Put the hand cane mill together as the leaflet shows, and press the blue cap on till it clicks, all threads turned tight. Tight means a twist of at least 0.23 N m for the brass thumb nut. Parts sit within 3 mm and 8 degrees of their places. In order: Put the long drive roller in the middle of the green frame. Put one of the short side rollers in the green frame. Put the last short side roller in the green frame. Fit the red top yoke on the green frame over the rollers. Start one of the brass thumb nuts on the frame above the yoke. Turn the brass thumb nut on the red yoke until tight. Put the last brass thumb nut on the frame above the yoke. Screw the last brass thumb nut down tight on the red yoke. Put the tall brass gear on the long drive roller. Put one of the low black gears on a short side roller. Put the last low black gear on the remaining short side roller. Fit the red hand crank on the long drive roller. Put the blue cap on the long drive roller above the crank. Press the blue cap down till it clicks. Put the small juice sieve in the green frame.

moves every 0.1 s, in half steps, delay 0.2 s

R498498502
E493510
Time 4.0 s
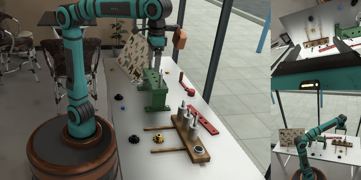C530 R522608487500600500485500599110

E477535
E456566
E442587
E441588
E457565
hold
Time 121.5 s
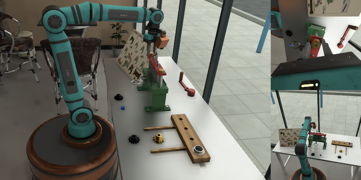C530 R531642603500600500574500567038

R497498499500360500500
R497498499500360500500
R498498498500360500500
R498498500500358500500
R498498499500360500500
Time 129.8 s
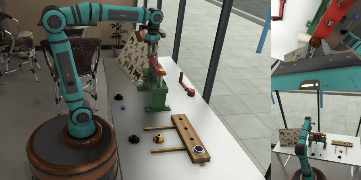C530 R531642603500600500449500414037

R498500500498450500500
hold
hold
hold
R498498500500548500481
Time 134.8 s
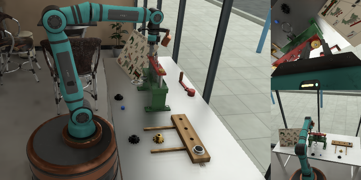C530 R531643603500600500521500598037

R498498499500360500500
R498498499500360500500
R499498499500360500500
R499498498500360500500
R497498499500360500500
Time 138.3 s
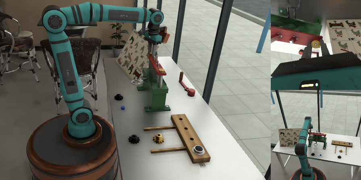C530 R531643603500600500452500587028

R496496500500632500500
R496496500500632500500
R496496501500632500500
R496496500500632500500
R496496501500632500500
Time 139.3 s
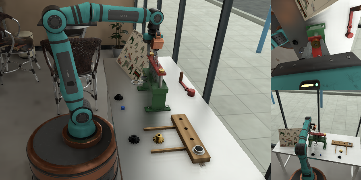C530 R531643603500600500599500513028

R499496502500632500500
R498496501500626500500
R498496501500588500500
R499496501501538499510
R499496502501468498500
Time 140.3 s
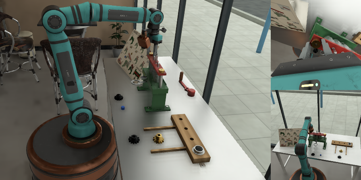C530 R531643603500600500581500441038

R498498500500360500500
R498498500500360500500
R498498500500360498500
R498498499501360498500
R498498499500360500500
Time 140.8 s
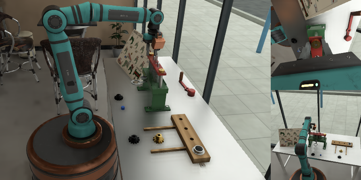C530 R531643603499600500591501541038

R497498500500360500500
R497498499500358500500
R497498499500358500500
R498498498500360500500
R498498500500360500500
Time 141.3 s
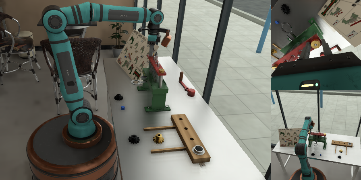C530 R531643604500600500511500599038

R498498499500360500500
R498498499500360500500
R499498499500360500500
R499498498501360502500
R497498499501358502500
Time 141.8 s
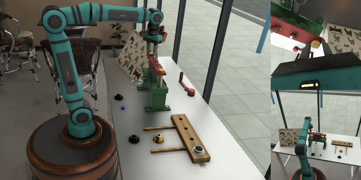C530 R531643603500600499420501560038

R498498500500358500500
R498498500500360500500
R498498500500360500500
R498498499499360502500
R498498499499360502500
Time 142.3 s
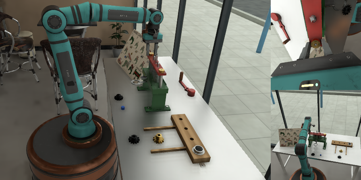C530 R531643603501600500408500460038

R499498499500360500500
R499498498500366500500
R498498501500406500500
R498500500500450500500
hold
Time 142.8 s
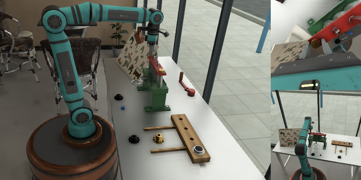C530 R531643603500600500487500401038

hold
hold
R498498500500548500480
R498498500500594500500
R498498500500630500500
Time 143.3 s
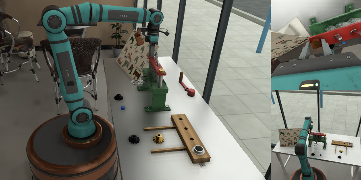C530 R531643603500600500509500400038

R498498500500638500500
R498498501500640500500
R497498499500642500500
R497498500500642500500
R498496499500640500500
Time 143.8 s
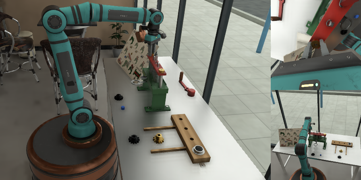C530 R531643603500600500433500426027

R498496499500640500500
R498496500500640500500
R498496500500642500500
R498496498500642500500
R497496499499640498500
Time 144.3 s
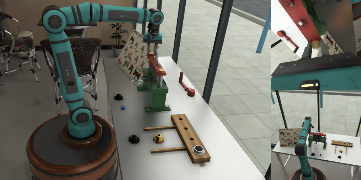C530 R531643603500600500402500521027

R497496500499640498500
R497496500500640500500
R496496500500642500500
R496496501500640500500
R496496500500640500500
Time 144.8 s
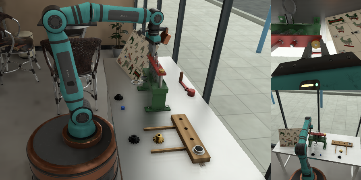C530 R531643603500600500469500595027

R496496500500640498500
R496496501499642498500
R496496500500640500500
R496496501500640500500
R497496500500640500500
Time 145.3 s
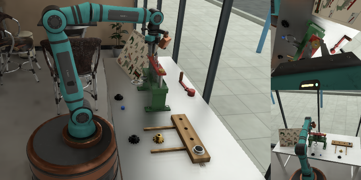C530 R531644603500600500567500575027

R497496501500642500500
R498496502500642500500
R498498500500496500500
hold
hold
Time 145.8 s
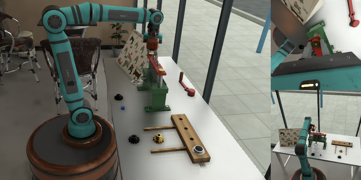C530 R531643603500600499598500481029

hold
hold
R498498500500520500500
R498498500500540500500
R498498500500540500500
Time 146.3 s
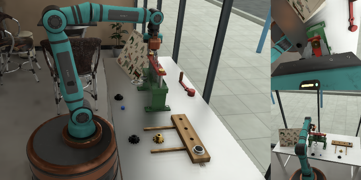C530 R531643603500600499600500503027

hold
R498498498
R498498498500504500500
hold
hold
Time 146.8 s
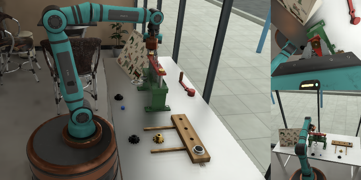C530 R531643603500600499599500485029

R498498498500502500510
hold
hold
hold
hold
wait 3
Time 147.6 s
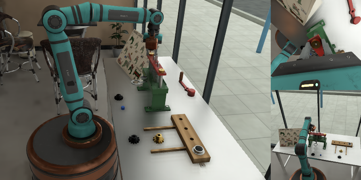C530 R531643603500600499599500484039

R498486500
R498472498500500498515
R498448498
R499432492
R499428470500496500500
R501434441500492500500
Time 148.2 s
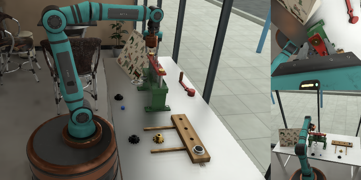C530 R531638603501600499599499484054

R500442411500488500500
R500446391500486500500
R503454377500484500500
R503466371500484500500
R504488367500482500500
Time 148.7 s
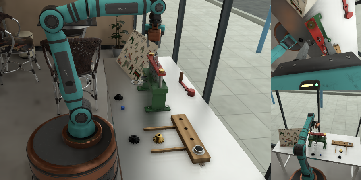C530 R532625588500600500600499491054

R503510368498482500500
R502528368498482500500
R502536368498484500500
R502538368498484500500
R503540370498482500500
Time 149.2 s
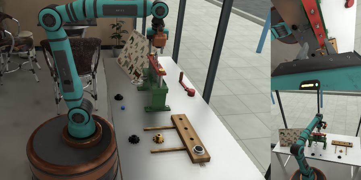C530 R533625560500600500600500504054

R503550376498482500500
R502564382498484500500
R502578391498486500500
R502590397498488500500
R503594403498488500500
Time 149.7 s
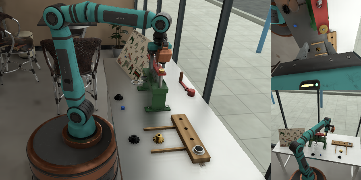C530 R534636534500600501599500516054

R502596403498488500500
R502596404498486500500
R502596404498486500500
R501596403498486500500
R502596403498488499500
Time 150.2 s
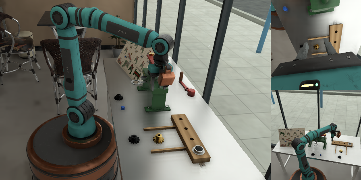C530 R534656513500600500597500525054

R501596404498488499500
R502594406498488499500
R503592410498488499500
R503586414500488500500
R500574427500490500500
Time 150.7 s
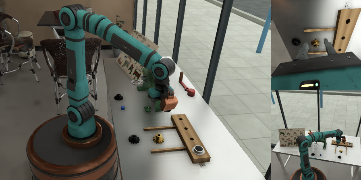C530 R535676492500600500594500534054

R500558440500492500500
R499540461498494499500
R498524473
R499512488
hold
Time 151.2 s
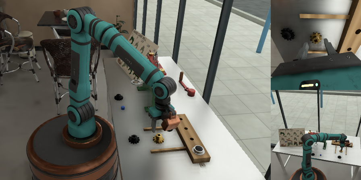C530 R536690478500600501591500541054

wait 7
R499496502
hold
hold
R498508504
R498520504500498500500
R500538504
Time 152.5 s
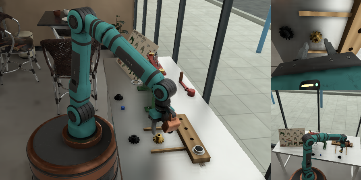C530 R536691477500600500591500541054

R501548503
R499544502
R497532501
R497514501
hold
